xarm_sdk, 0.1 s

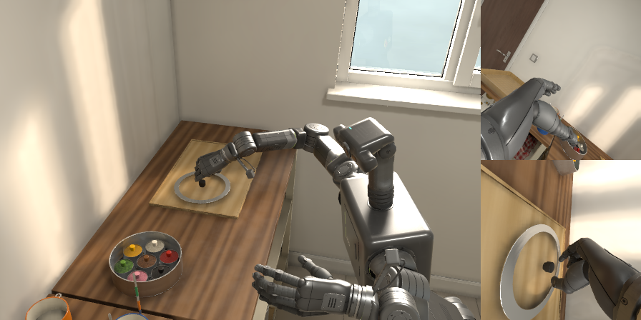R 539 -455 913, 35 -53 -77, 83 55 0, 22, tips 15 21 124, 15 72 126, 6 43 74, -10 40 66, -21 39 60. L 353 301 1218, 59 -80 -14, -79 -53 -29, 96, tips 15 12 123, 21 -106 124, 4 -106 125, -13 -107 122, -28 -104 102. Base. Camera 465 926 1858, -4 -84 -53, -100 4 1
right.set_servo_cartesian([538.8, -455.2, 912.5, 180.0, 39.7, 123.6])
right.set_gripper_position(193)
right.move_thumb(14.6, 21.1, 124.4)
right.move_index(15.3, 72.4, 125.8)
right.move_middle(6.5, 43.4, 73.7)
right.move_ring(-9.8, 40.0, 66.2)
right.move_little(-21.2, 39.0, 59.6)
left.set_servo_cartesian([353.2, 301.1, 1218.4, -115.7, -71.1, -119.2])
left.set_gripper_position(850)
left.move_thumb(15.0, 12.0, 123.1)
left.move_index(21.1, -105.6, 124.2)
left.move_middle(4.0, -106.2, 125.3)
left.move_ring(-12.6, -106.9, 121.5)
left.move_little(-28.2, -104.4, 102.2)
base.move(0.0, 0.0, 0.0)

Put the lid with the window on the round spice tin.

right.set_servo_cartesian([539.7, -456.1, 909.2, 180.0, 39.7, 123.6])
right.set_gripper_position(194)
right.move_thumb(14.7, 21.0, 124.4)
right.move_middle(6.5, 43.3, 73.3)
right.move_ring(-9.9, 40.1, 66.2)
right.move_little(-21.0, 38.9, 59.7)
left.set_servo_cartesian([353.2, 300.9, 1218.5, -115.6, -71.1, -119.2])
base.move(-0.3, -0.1, 0.0)
